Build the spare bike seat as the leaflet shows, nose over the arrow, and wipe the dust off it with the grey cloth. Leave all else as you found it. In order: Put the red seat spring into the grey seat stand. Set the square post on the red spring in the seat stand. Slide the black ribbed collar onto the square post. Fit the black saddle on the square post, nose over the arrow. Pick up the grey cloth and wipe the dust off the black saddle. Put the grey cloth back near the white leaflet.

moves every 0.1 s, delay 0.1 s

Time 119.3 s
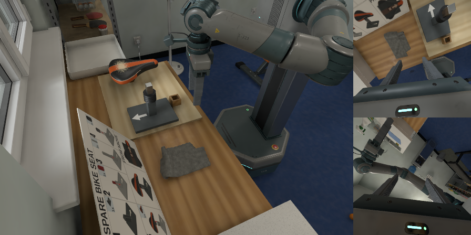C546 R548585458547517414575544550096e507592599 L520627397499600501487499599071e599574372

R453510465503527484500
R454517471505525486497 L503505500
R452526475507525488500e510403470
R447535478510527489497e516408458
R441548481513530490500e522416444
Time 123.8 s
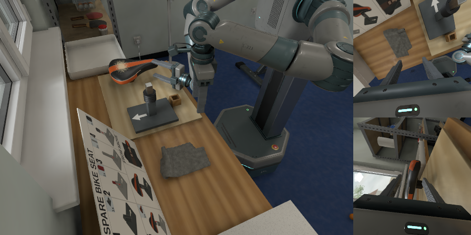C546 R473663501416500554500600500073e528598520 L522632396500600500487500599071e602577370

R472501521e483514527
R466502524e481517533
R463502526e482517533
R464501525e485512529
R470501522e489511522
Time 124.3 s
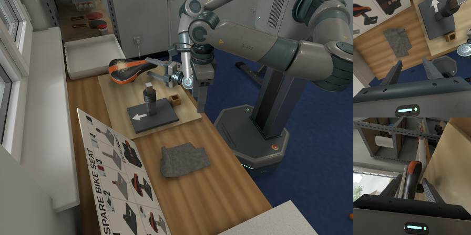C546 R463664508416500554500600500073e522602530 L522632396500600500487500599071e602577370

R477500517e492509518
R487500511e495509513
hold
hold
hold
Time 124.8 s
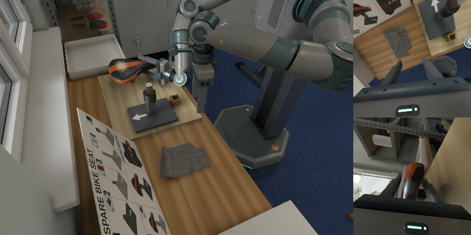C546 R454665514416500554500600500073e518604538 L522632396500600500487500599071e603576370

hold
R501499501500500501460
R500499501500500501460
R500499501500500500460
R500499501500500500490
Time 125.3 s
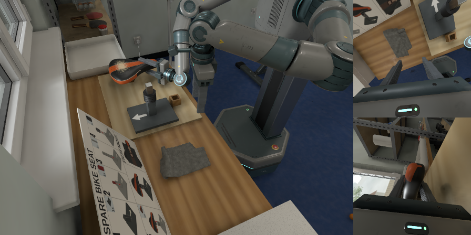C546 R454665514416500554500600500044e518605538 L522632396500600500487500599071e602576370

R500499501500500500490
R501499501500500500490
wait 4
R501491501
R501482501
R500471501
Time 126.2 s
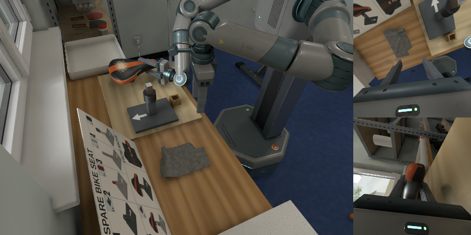C546 R454664514416500554501600501044e518605538 L522632396500600500487500599071e602576370

R500464502499500502500
R500463501499497502500
R499464501499492502500
R498469499499485502500
R497474497499479502500
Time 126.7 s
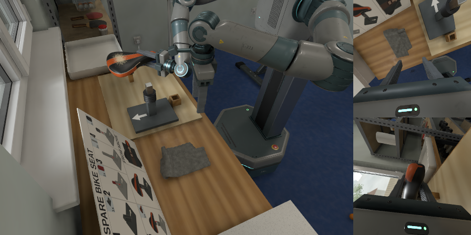C546 R453652513413501549501600501044e515594541 L522632396500600500487500599071e603576370

R497479496499474502500
R497482495499472502500
R497484495499472501500e489474536
R498485495499472501500e487485548
R499485495499472501500e487492556
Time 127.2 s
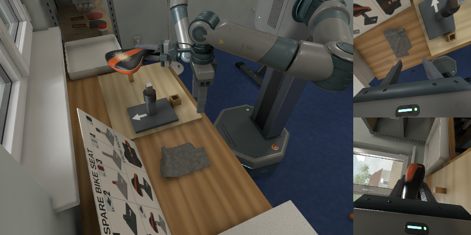C546 R452644511401501514501600501044e510579553 L522632396500600500487500599071e603576370

R500484495498472501500e488496564
R500484495498472501500e491498566
R501484495498472501500e494501570
R502484495498471501500e498504573
R502484495498471501500e502506576
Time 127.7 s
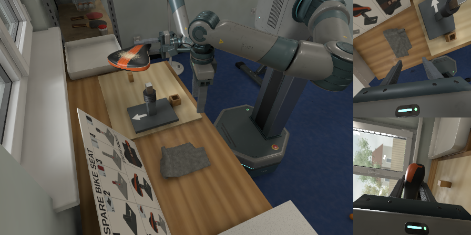C546 R452639508404501474501600501044e506575578 L522632396500600500487500599071e603576370

R503484496498471501500e506508577
R503483496498471501500e510511575
R504483497498471501500e513513571
R504484497499471501500e517519568
R505484498499472501500e518524562
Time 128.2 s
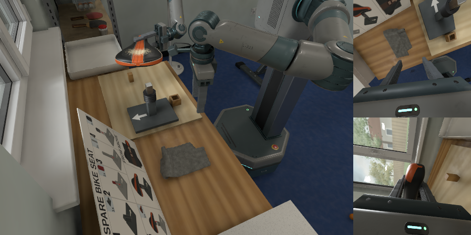C546 R453634505423500437501600500044e508576609 L522632396500600500487500599071e603576370

R505485499499472501500e520530556 Le498502501
R504484501498474501500e518530545 Le498499501
R503487502499477500500e514524531
R502490503499480500500e507513516 Le497501501
R501490502499481500500e501499501
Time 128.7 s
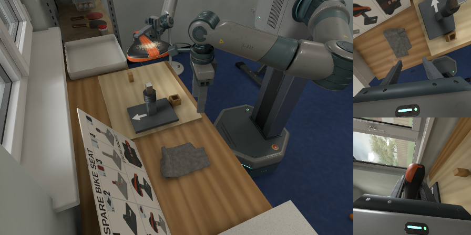C546 R456629504453500412499600500044e516584630 L522632396500600500487500599071e603576370

R502490501499480500500
R503488501499478499500e490480479
R505487500500475499500e489483475
R507485501500473499500e487490470
R507486501500472499500
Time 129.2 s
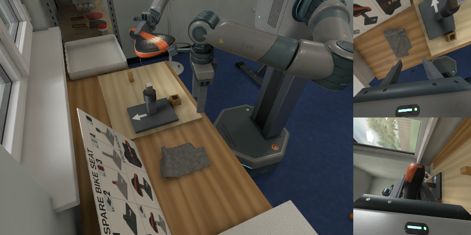C546 R457625505483499402499600500044e514579628 L522632396500600500487500599071e603576370

R508486502500472499500
R508485502499472499500
R508483503499473499500
R507482504499474499500
R506479504499477499500
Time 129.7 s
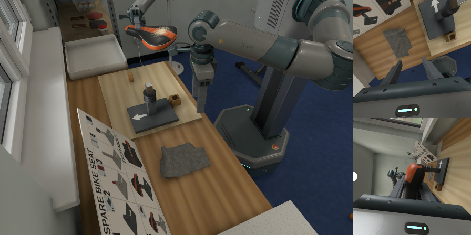C546 R459620506523500403499600500044e509577612 L522632396500600500487500599071e603576370

R504478505500482499500
R503481504499489498500
R502486502
hold
R502495501
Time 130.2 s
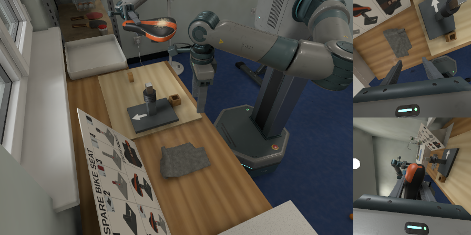C546 R460614507542501409499600500044e506581597 L522632396500600500487500599071e603576370

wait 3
R502497501500500498500
B500500501
B503497508
R502497501499500498500 B508493521
R501498500 B514488536
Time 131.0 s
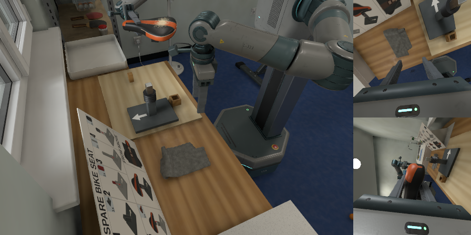C546 R460614506543500410499600500044e505581597 L523632395500600500487500599071e603576370

B518484549
B523481560
B526478569
B529477574
B529476577
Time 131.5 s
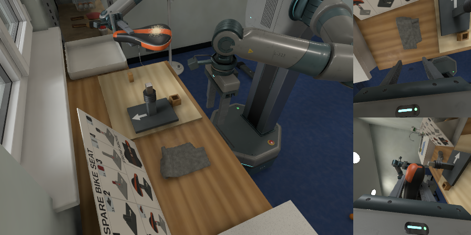C546 R456614478559499419500600499044e484582574 L537632380500600500469500595071e621576370

B529477577
B527478574
B525480567
B522482557
B517485546
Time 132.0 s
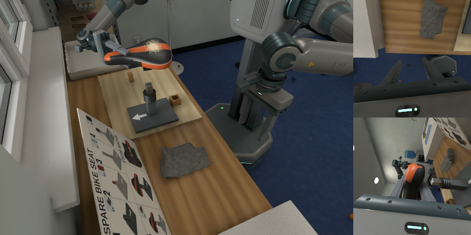C546 R459614436578499438500600499044e460581537 L564632363500600500445500583071e648576376

B512489533
B506494518
hold
hold
hold
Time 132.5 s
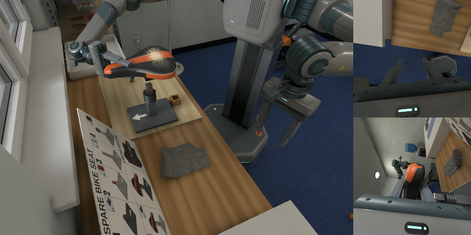C546 R463614420584499446500600499044e454581521 L575632359500600500436500577071e657576380

hold
hold
hold
hold
hold
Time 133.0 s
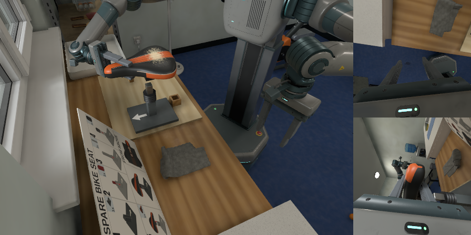C546 R463614420584500446500600499044e454581521 L575632359500600500436500577071e657576380

hold
hold
hold
R500503502
R500508502
R499512502
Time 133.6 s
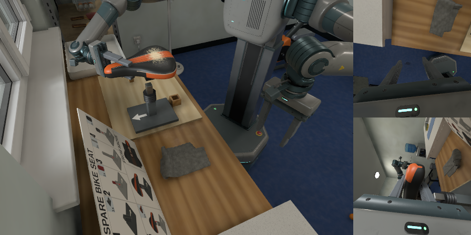C546 R463614420584500446500600499044e454581521 L575632359500600500436500577071e657576380

R499512502
R499508502
hold
hold
hold
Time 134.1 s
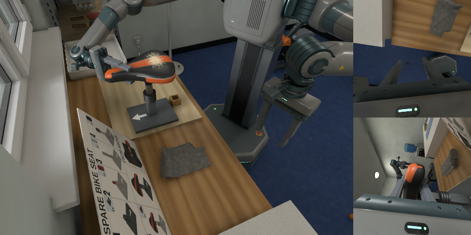C546 R462619420584499446500600499044e455586519 L575632359500600500436500577071e657576380

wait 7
R503497502
hold
hold
hold
hold
R501499502
R501502501
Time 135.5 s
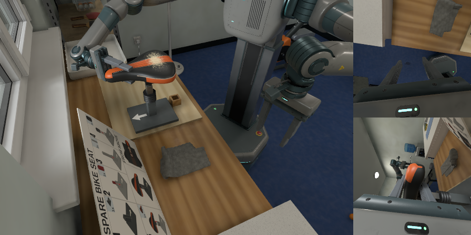C546 R463619420584500446500600499044e455585520 L575632359500600500436500577071e657576380

R501504501
R501505501
R501505502
R501506503
R501506503
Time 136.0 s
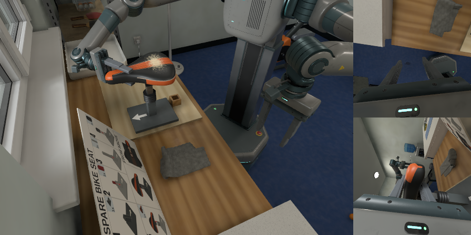C546 R463621420584500446500600499044e455587519 L575632359500600500436500577071e657576380

R501505502
R502505502
R502504501
hold
hold
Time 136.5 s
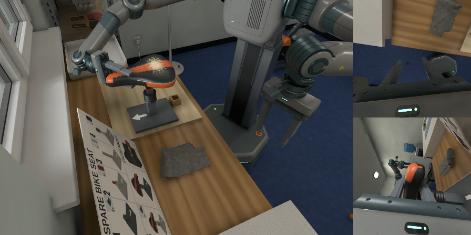C546 R462624420584500446500600499044e456590518 L575632359500600500436500577071e657576380

hold
R502503502
R501508502
R501512502
R501513502
R502510502
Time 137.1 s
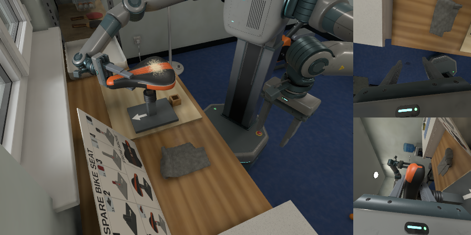C546 R462627420584500446500600499044e457593517 L575632359500600500436500577071e657576380

R502508502
R502504502
hold
hold
hold
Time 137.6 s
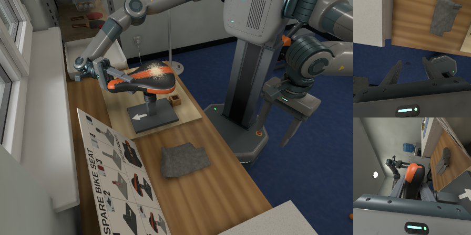C546 R462631420584499446500600499044e458596516 L575632359500600500436500577071e657576380

R502499502500500500528
hold
hold
hold
R498499507 L496501502
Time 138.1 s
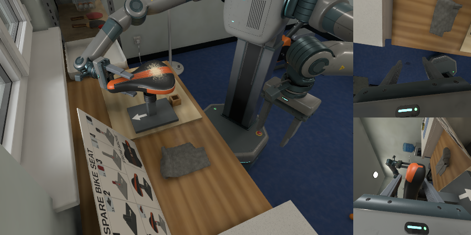C546 R463631420584500446500600499072e458596515 L575632359500600500436500577071e657576380

R494499516 L488506504
R488499528 L475513507500501500503
R481499540 L460521510500503500500
R477499547 L447529513500505500500
R475499550 L438534514499507500500
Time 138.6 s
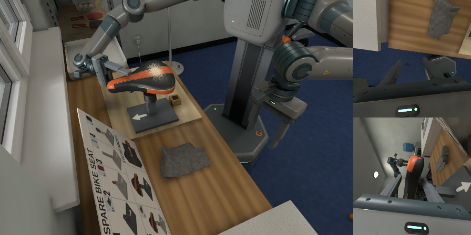C546 R458631428584499446500600500072e455595521 L566637360500600501438500578074e651578379

R477497555500501500500 L434538515499508500504
R479494562500504500500 L432540515499509501500e433517503
R484488570500506500500 L432541516500509501500
R491482577500509501500 L433541516499509501500
R499478577500510501500 L433542515499509501500
